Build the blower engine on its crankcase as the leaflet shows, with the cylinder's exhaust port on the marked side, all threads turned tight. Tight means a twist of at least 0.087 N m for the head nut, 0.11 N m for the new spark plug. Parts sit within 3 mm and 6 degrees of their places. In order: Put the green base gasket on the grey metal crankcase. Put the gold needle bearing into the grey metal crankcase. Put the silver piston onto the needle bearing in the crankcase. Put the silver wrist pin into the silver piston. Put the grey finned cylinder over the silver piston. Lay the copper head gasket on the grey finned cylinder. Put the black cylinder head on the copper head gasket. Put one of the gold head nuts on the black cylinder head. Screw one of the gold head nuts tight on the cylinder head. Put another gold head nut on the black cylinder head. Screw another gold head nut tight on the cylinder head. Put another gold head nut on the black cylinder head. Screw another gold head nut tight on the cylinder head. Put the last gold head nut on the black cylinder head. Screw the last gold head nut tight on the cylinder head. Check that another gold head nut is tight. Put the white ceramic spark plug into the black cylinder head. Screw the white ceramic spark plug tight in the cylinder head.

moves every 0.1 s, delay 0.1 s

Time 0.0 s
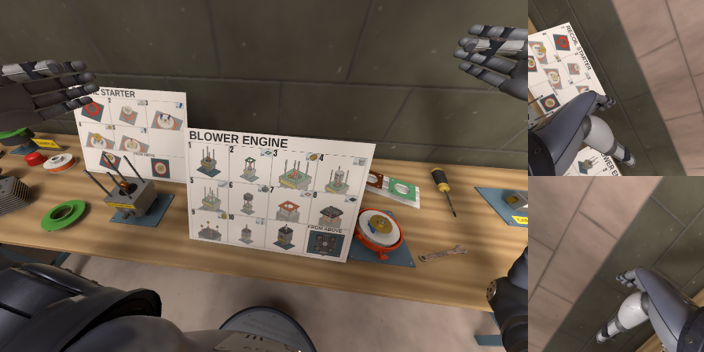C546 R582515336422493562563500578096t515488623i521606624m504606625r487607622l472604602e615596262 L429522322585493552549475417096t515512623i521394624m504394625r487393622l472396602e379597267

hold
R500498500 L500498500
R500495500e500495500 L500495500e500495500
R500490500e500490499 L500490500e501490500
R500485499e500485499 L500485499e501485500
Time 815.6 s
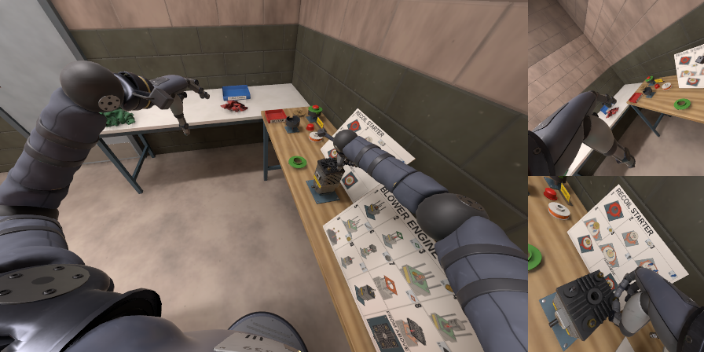C546 R583633387501600501578499562000t516536606i519556608m507545563r490543556l478542551e588576293 L453560365517588544469547417096t515513623i524394624m506394626r490460566l478461560e382579293

R500500497500507501500
R500500497500507500500
R500500497499508500500
R500500497499508500500
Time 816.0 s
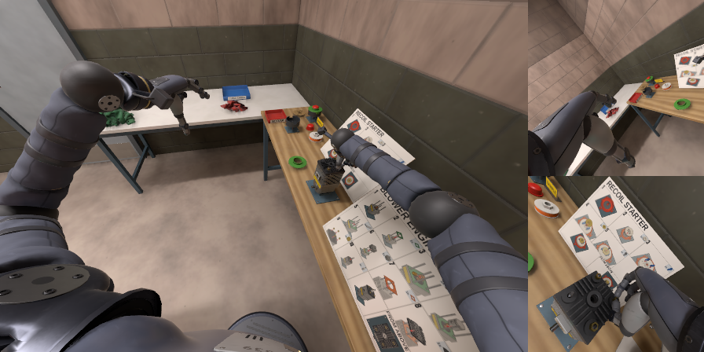C546 R583633387500600501584499554000t516536606i519556608m507545563r490543556l478542551e584576295 L453560365517588544469547417096t515513623i524394624m506394626r490460566l478461560e382579293

R499500497500507500500
R500500497500505500500
hold
hold
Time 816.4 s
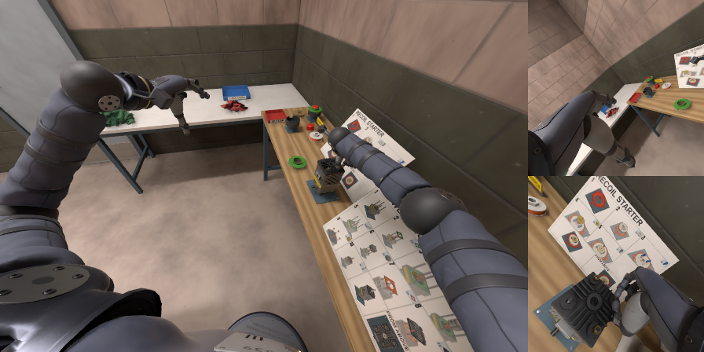C546 R583633387500600501589499545000t516536606i519556608m507545563r490543556l478542551e580575296 L453560365517588544469547417096t515513623i524394624m506394626r490460566l478461560e382579293

R500499499500500500500
hold
hold
hold
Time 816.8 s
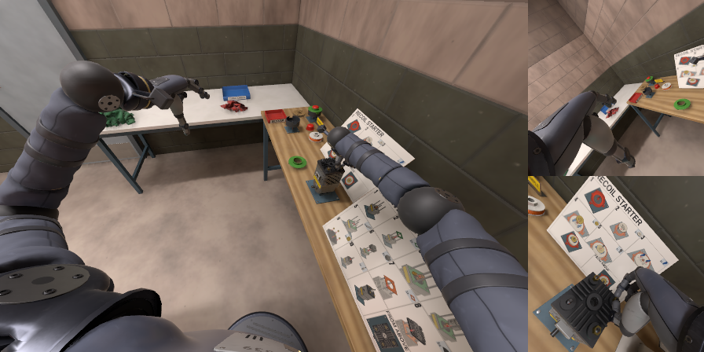C546 R583633387501600501589499545000t516536606i519556608m507545563r490543556l478542551e580575297 L453560365517588544469547417096t515513623i524394624m506394626r490460566l478461560e382579293

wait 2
Rt505517490
hold
Ri504484489
Rt502508496i501491495
Rt500499500i501500500
Rt500498500i500502500
Rt500497500i500503500
R500500500t500496502i499504500
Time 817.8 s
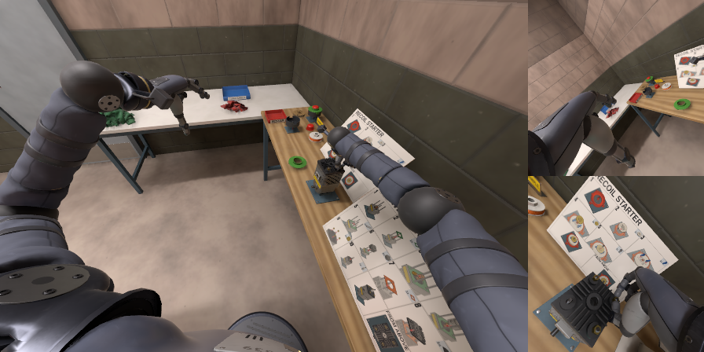C546 R583633387501600501589499545003t516534606i519558608m507545563r490543556l478542551e580575297 L453560365517588544469547417096t515513623i524394624m506394626r490460566l478461560e382579293

Rt500497500
Rt501499500i500503500m500499505r500499502l500500502
Ri500502499m500499506r500498506l500499503
Rm500500506r500498504l500499503
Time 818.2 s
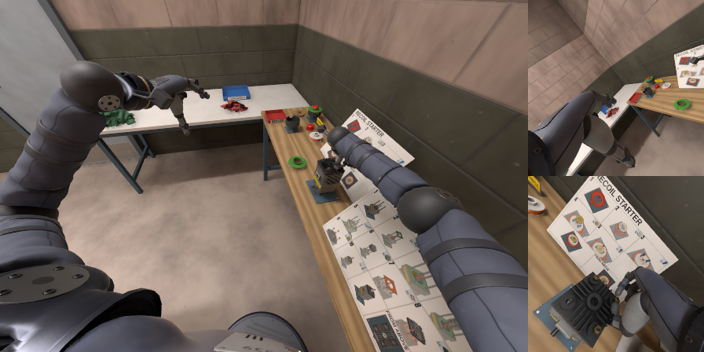C546 R583633387500600501589499545007t516531606i518562608m507545565r490543557l478542552e579575297 L453560365517588544469547417096t515513623i524394624m506394626r490460566l478461560e382579293

Rm500500506r500498507l501498506
Rm500499505
Rm500499504r500499505
hold
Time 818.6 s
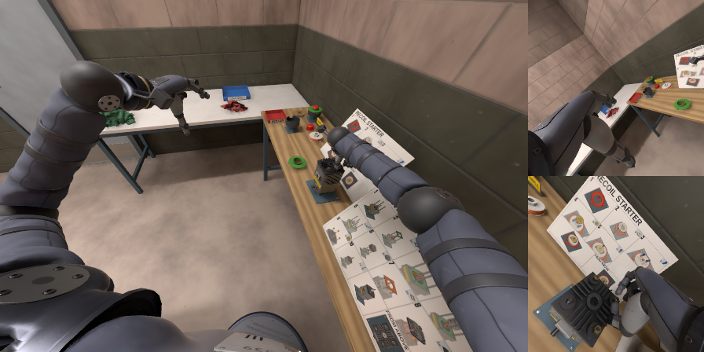C546 R583633387500600501589499545007t517532606i518563608m507544572r490540564l479539558e579575297 L453560365517588544469547417096t515513623i524394624m506394626r490460566l478461560e382579294

R500500499500497500500m500500501l500500501
R500500498500493500500
R501500498500488500500
R501500500499482500500
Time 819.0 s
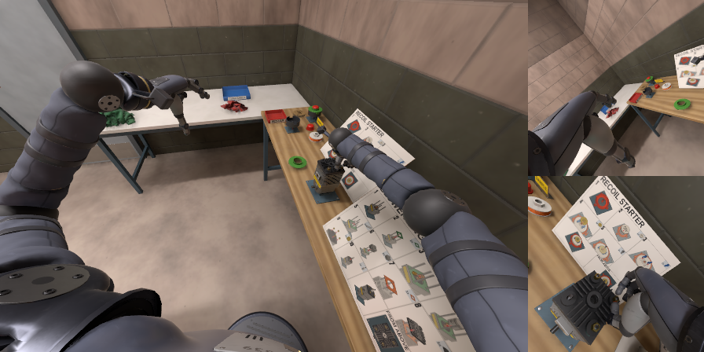C546 R583633387501600501586499552007t517532606i518563608m507544574r490540566l478539559e582576296 L453560365517588544469547417096t515513623i524394624m506394626r490460566l478461560e382579293

R500500500499478501500
R500500500500476501500
R500500500500475500500
R500500501500475500500
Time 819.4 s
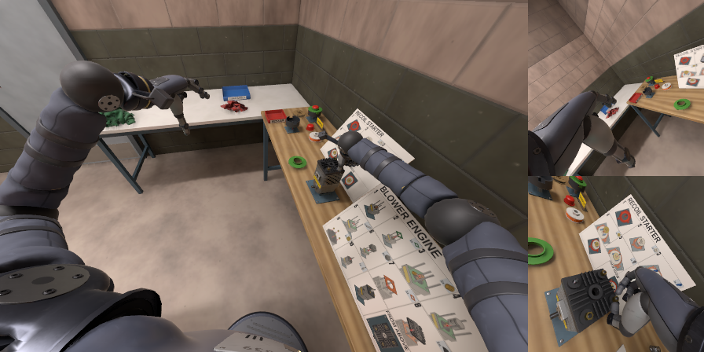C546 R583633387500600500564500577007t517532606i518563608m507544574r490540566l478539559e592577291 L453560365517588544469547417096t515513623i524394624m506394626r490460566l478461560e382579293

R501500501501475501500e518499491
R500500500500474501500
R500500500500474500500
R500500501500475500500
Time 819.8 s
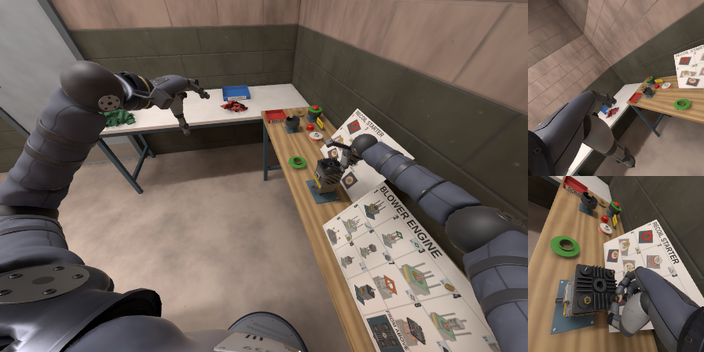C546 R583633387500600500529500596007t517532606i518563608m507544574r490540566l478539559e599577287 L453560365517588544469547417096t515513623i524394624m506394626r490460566l478461560e382579294

R501500501500477500500
R501500500500479500500
R500500500500482501500
R500500500500487501500
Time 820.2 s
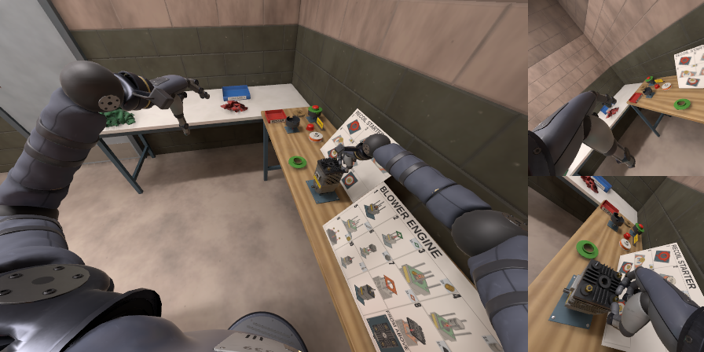C546 R583633388500600500496500600007t517532606i518563608m507544574r490540566l478539559e602578286 L453560365517588544469547417096t515513623i524394624m506394626r490460566l478461560e382579293

R500500500501493500500
R500500500
R500500500500499500500
hold
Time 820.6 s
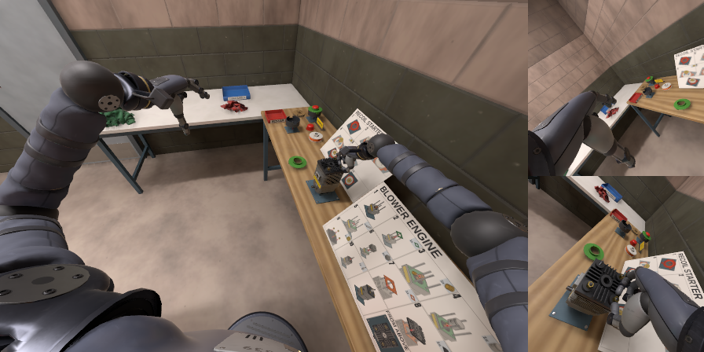C546 R583633388500600501486499599007t517532606i518563608m507544574r490540566l478539559e602579285 L453560365517588544469547417096t515513623i524394624m506394626r490460566l478461560e382579294

hold
Rt501501500i500499500
Rt500505500i500495500
hold
Rt500504500i500495500
Rt501497500i501495500
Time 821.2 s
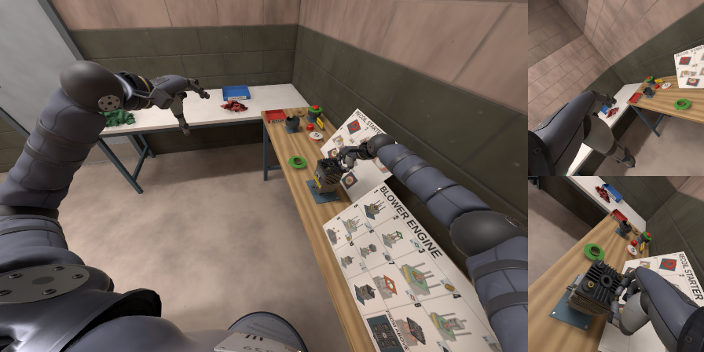C546 R583633388499600501486499599002t517535607i518559608m507544574r490540566l478539559e601579286 L453560365517588544469547417096t515513623i524394624m506394626r490460566l478461560e382579294

Ri501495500
Rt501502498i501496498
Rt501511494i502491493m500500497r500500497l501500498
Rt502517490i503486489
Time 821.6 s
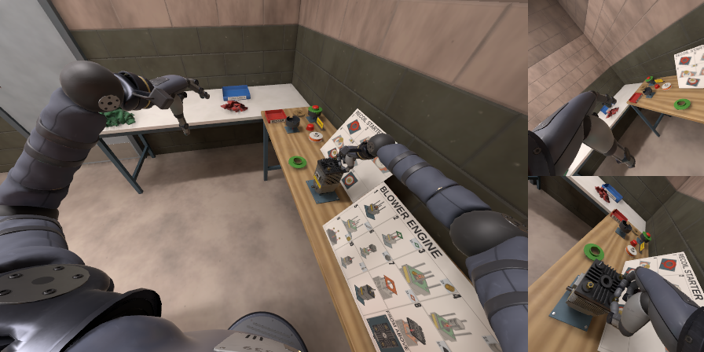C546 R583633388499600501486499599002t518533606i519556608m507544574r490540566l478539559e601578285 L453560365517588544469547417096t515513623i524394624m506394626r490460566l478461560e382579293

Rt502517490i503485489m500500497r500500497l501500497
Rt502518490i503483489m500500497r500500497
Rm500500497r500500497l500500498
Rm500500497r500500497l500500498
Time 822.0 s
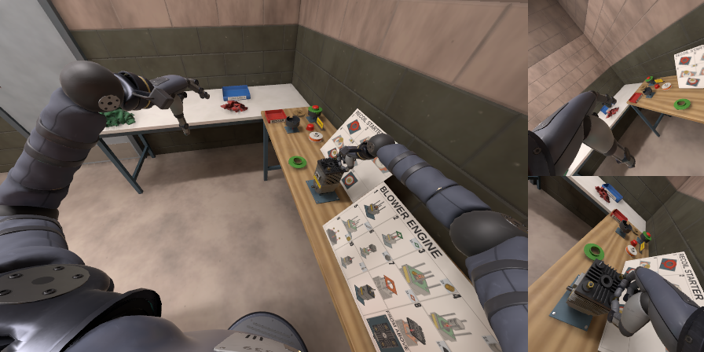C546 R583633388499600501486499599000t518535606i519556608m507544570r490540563l479539556e601579286 L453560365517588544469547417096t515513623i524394624m506394626r490460566l478461560e382579293

R500500499500502500500m500500497r500500497l500500498
R500500499500505500500
R500500499500506500500m500500497r500501497l500501498
R500500499500507500500
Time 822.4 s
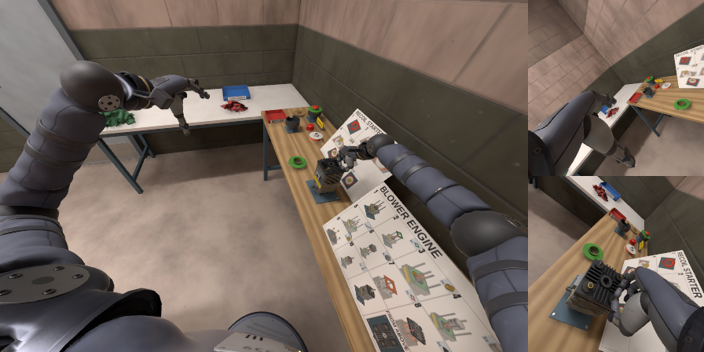C546 R583633388499600501490499599000t518535606i519556608m507544566r490540559l479540554e602578285 L453560365517588544469547417096t515513623i524394624m506394626r490460566l478461560e382579293

R500500499499507499500
R500500499499507499500m500501498r500501499l500501498
R501500499500507500500e502496499
R501500499500507500500
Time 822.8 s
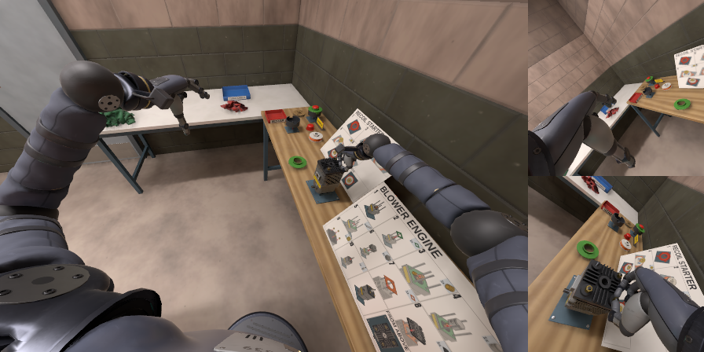C546 R583633388500600500500500600000t517536606i519556608m507544564r490541557l478541552e601578285 L453560365517588544469547417096t515513623i524394624m506394626r490460566l478461560e382579293

R501500499500507500500r499501499
R501500499500507500500
R501500499500507500500
R501500498500507500500
